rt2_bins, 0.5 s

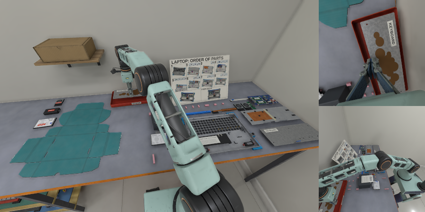R 669 222 874, 0 0 -100, 100 3 0, 1. Base. Camera 2 123 1384, 71 -10 -69, -14 -99 0

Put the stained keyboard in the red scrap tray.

0 131 128 98 127 128 130 255 128 128 128
